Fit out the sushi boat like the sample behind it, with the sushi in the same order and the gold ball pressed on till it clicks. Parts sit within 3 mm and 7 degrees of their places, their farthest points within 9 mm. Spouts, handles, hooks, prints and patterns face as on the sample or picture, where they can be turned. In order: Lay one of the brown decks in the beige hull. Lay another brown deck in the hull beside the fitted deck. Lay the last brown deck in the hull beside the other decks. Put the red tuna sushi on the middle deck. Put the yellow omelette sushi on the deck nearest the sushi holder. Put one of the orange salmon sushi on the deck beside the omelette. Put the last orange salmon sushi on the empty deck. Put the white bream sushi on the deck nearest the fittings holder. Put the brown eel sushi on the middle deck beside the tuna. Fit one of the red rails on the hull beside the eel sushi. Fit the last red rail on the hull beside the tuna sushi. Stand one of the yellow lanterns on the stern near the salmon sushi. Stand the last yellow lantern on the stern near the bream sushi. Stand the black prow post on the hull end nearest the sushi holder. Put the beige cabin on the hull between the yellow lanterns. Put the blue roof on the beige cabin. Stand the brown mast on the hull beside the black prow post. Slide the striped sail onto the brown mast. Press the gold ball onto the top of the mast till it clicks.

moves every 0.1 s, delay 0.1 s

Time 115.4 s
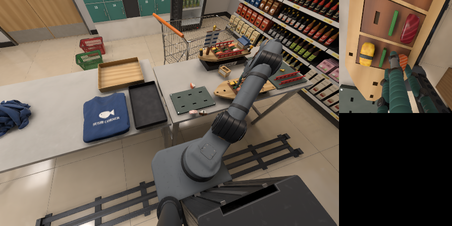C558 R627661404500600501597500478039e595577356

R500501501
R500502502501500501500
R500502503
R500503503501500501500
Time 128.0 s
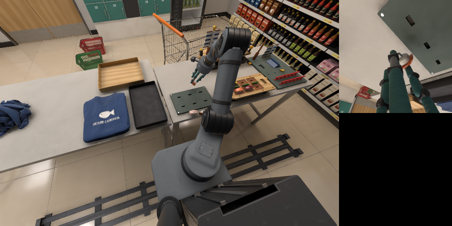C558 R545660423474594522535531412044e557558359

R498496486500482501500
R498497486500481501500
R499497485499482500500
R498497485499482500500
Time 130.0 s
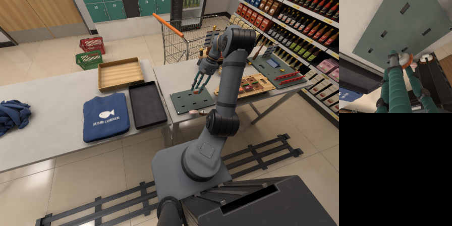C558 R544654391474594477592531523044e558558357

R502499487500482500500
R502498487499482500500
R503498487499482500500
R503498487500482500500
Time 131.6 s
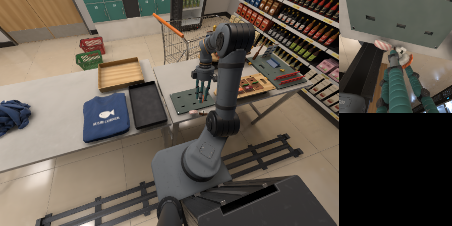C558 R550651371507594467527531591044e550550347

hold
hold
hold
hold
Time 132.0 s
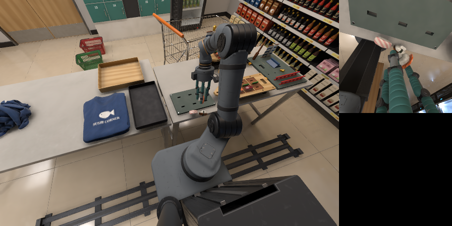C558 R550652370507594467525531592044e550550346

B500498500
B500496500
B500495500
B500494500
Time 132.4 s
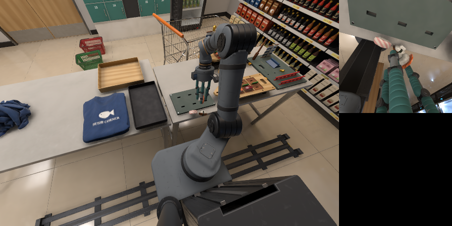C558 R550652370507594467526531592044e550550346

B500492500
B500491500
B500491500
B500490500
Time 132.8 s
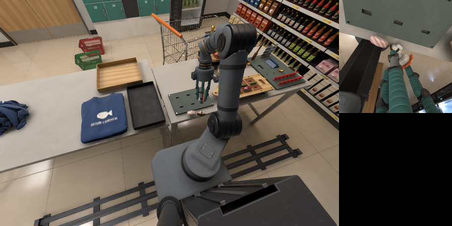C558 R550652370507594467526531592044e550550346

B500490500
B500490500
B500491500
B500491500
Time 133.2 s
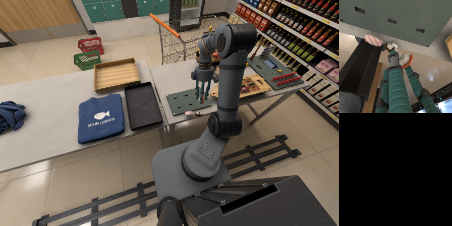C558 R550652370507594467526531592044e550550346

B500491500
B500492500
B500494500
B500495500
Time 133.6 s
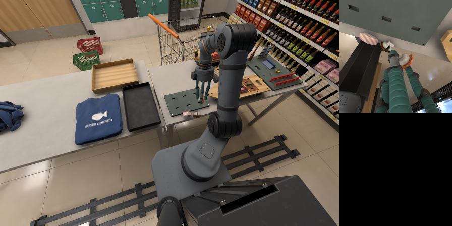C558 R550652370507594467526531592044e550550346

B500496500
hold
hold
B500499500
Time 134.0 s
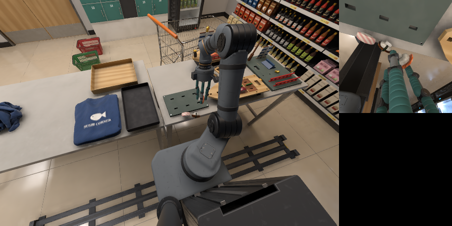C558 R550652370507594467526531592044e550550346

B500497500
B500495500
B500494500
B500493500
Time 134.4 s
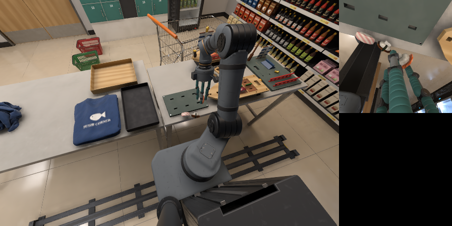C558 R550652370507594467526531592044e550550346

B500492500
B500491500
B500490500
B500490500
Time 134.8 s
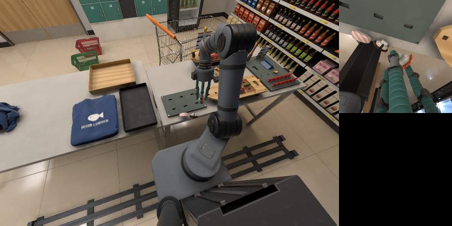C558 R550652370507594467526531592044e550550346

B500490500
B500490500
B500491500
B500492500
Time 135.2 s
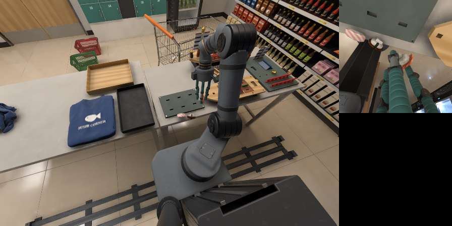C558 R550652370507594467526531592044e550550346

B500493500
B500494500
B500495500
B500496500
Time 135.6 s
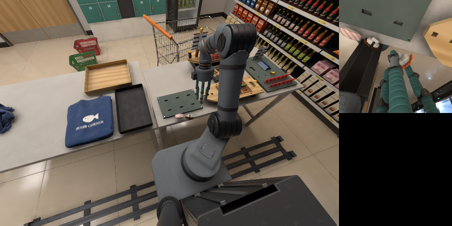C558 R550652370507594467526531592044e550550346

hold
hold
B500499500
B500497500
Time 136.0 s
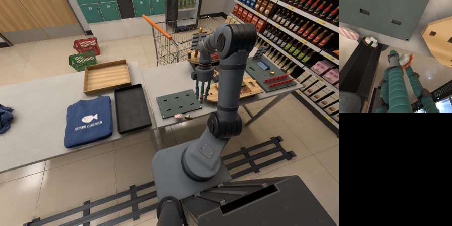C558 R550651370507594467526531592044e550550346

B500495500
B500494500
B500492501
B499491501
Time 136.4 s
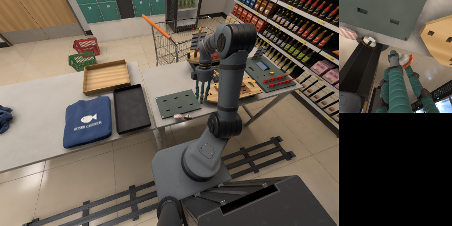C558 R550651370507594467526531592044e550550346

B499491500
B501491499
B501490500
B499490500
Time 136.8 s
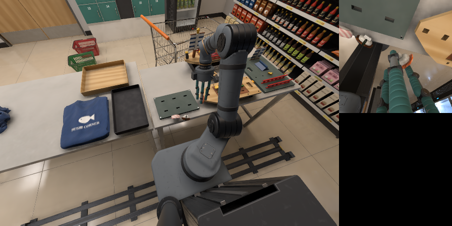C558 R550651370507594467526531592044e551550346

B499490500
R500500499500500500500 B500491500
B500492500
B500493500
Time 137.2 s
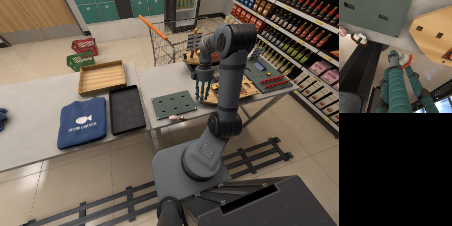C558 R550652370507594466526531592044e550550346

R500499500 B500493500
B500495500
B500497500
hold
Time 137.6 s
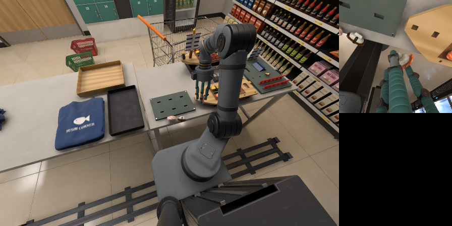C558 R550652370507594466525531592044e550550346

B500499500
B500498500
B500497500
B500495500
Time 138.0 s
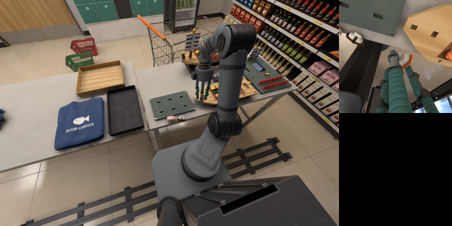C558 R550652370507594466526531592044e550550346

B500494500
B500492500
B500491500
B500491500
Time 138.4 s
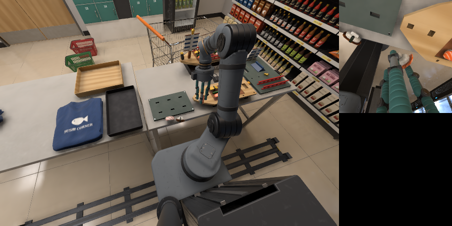C558 R550652370507594466526531592044e550550347

B500491500
B500490500
B500490500
B500490500
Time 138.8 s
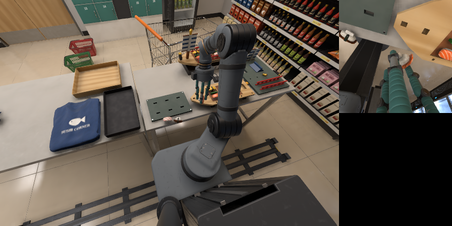C558 R550652370507594466526531592044e550550346

B500491500
B500492500
B500493500
B500494500
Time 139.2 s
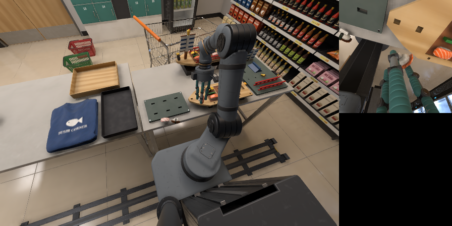C558 R550652370507594466526531592044e550550347

B500495500
B500497500
hold
B500499500
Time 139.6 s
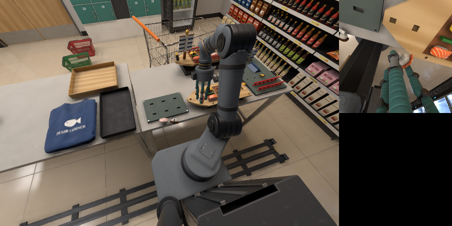C558 R550652370507594466526531592044e550550346

B500498500
B500496500
B500495500
B500494500
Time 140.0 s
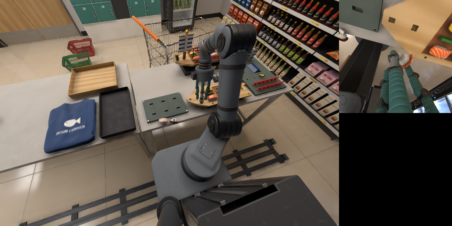C558 R550652370507594466526531592044e550550347

B500492500
B500491501
B500491501
B500490500
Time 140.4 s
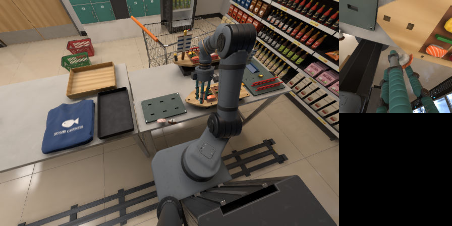C558 R550652370507594466526531592044e550550347

B500490500
B500490500
B500491500
B500491500
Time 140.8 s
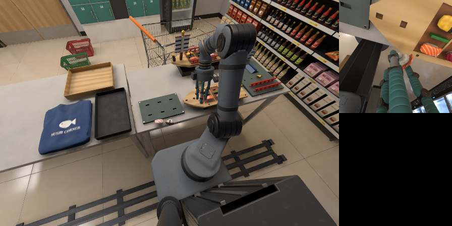C558 R550652370507594466526531592044e550550346

B500492500
B500493500
B500494500
B500495500
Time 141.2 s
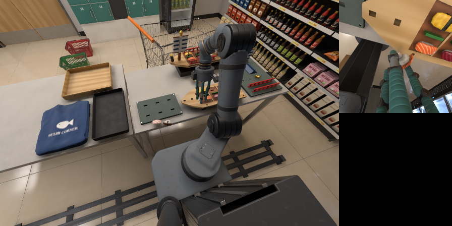C558 R550652370507594466526531592044e550550346

hold
B500499500
hold
B500498500
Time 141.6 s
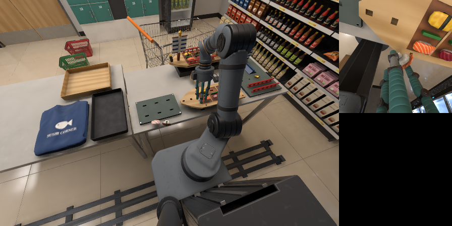C558 R550652370507594466526531592044e550550346

B500496500
B500494500
B500493500
B500492500
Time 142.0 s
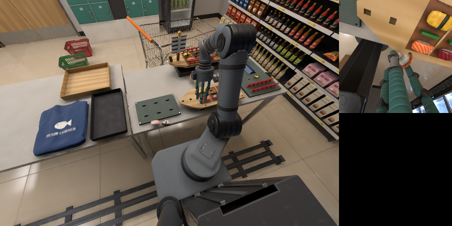C558 R550652370507594466526531592044e550550347

B500492500
B500491500
B500490500
B500490500
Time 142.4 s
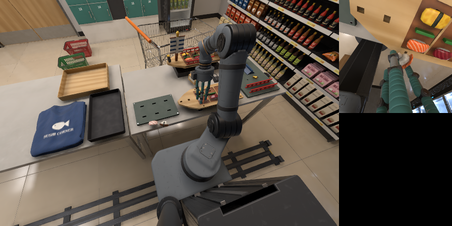C558 R550652370507594466526531592044e551550347

B500490500
B500490500
B500491500
B499492500
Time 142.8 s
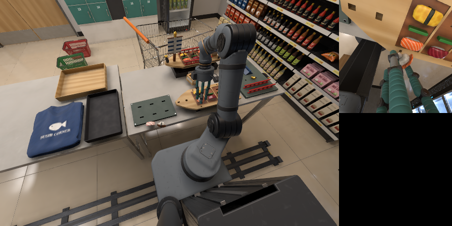C558 R550652370507594466526531592044e550550346

B499493500
B501494500
B501496500
B499498500
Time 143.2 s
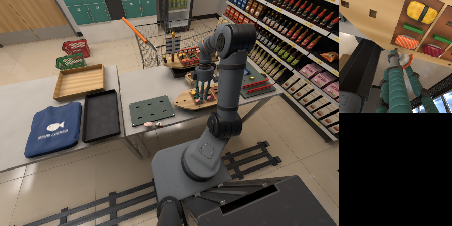C558 R550652370507594466526531592044e550550346

hold
B500499500
B501498500
B500496500
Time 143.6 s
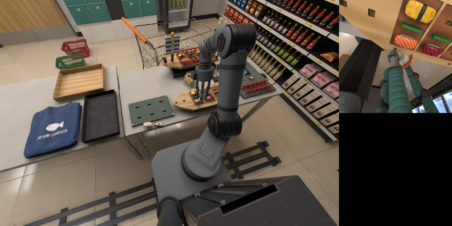C558 R550651370507594467526531592044e550550347

B499494500
B500493500
B500492500
B500491500
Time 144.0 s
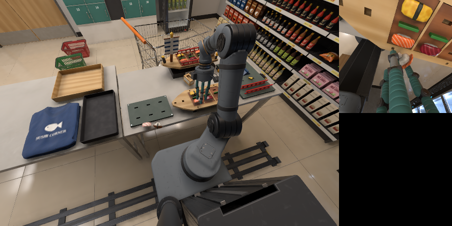C558 R550652370507594466526531592044e550550346

B500491500
B500491500
B500490500
B500490500
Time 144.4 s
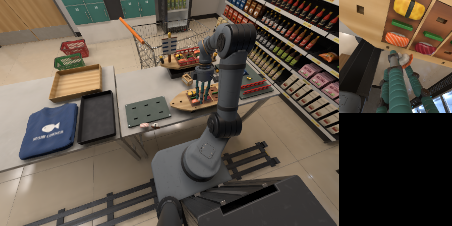C558 R550652370507594466526531592044e550550346

B500490500
B500491500
B500492500
B500493500
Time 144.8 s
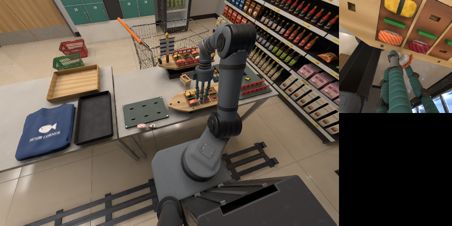C558 R550652370507594466526531592044e550550347

B500495500
B500496500
hold
B500499500
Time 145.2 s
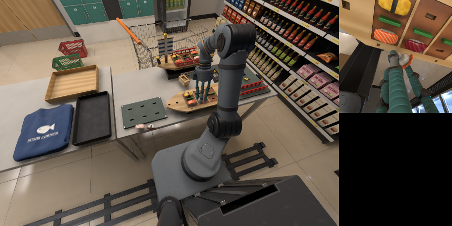C558 R550652370507594466526531592044e550550346

B500499500
B500497500
B500496500
B500495500
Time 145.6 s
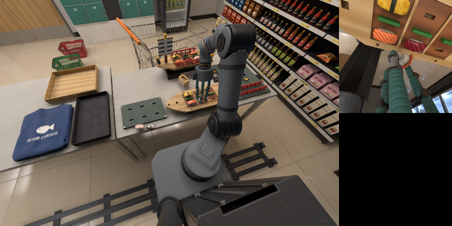C558 R550652370507594466526531592044e550550347

B500493500
B500492500
B500491500
B500490500
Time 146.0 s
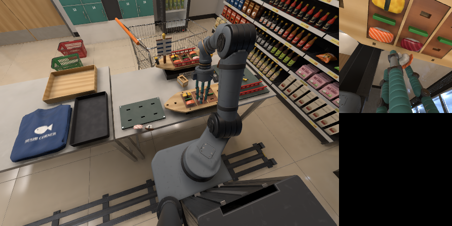C558 R550652370507594466526531592044e550550347

B500490500
B500490500
B500490500
B500491500
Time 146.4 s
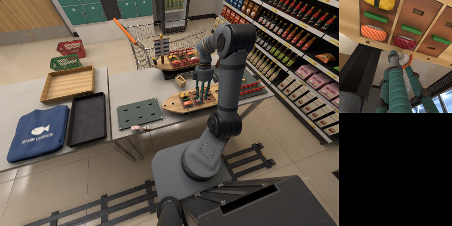C558 R550652370507594466526531592044e550550346

B500492500
B500492500
B500493500
B500494500
